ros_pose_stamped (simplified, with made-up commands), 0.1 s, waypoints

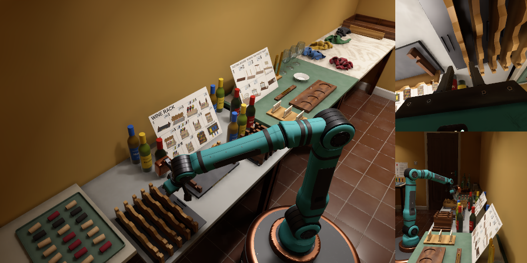R 465 480 124, 35 0 -94, -1 100 0, 36. Base. Camera -162 917 1085, 57 -52 -64, -67 -74 1
pose: {position: {x: 0.4653, y: 0.4800, z: 0.1239}, orientation: {x: -0.004, y: 0.984, z: -0.002, w: 0.179}}
gripper: {position: 0.0357}
base: {forward: 0.0000, left: 0.0000, turn_left: 0.000}

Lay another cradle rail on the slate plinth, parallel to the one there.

pose: {position: {x: 0.4575, y: 0.4926, z: 0.0900}, orientation: {x: -0.037, y: 0.984, z: 0.009, w: 0.174}}
